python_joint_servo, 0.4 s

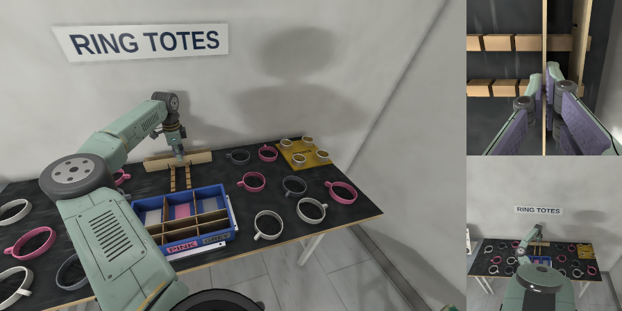R joints -41 100 94 68 79 90 -118, 853 77 56, 0 0 -100, 100 3 0, 2. Torso joints 610. Base. Head -13 40. Camera 239 -19 550, 75 -17 -64, -22 -97 0
arm.servo_j([-0.721, 1.754, 1.636, 1.190, 1.375, 1.577, -2.063])
arm.gripper.move(0.002)
torso.move(0.610)
base.move(0.000, 0.000, 0.000)
head.move(-0.226, 0.699)

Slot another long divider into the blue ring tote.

arm.servo_j([-0.751, 1.842, 1.577, 1.217, 1.312, 1.656, -2.075])
arm.gripper.move(0.000)
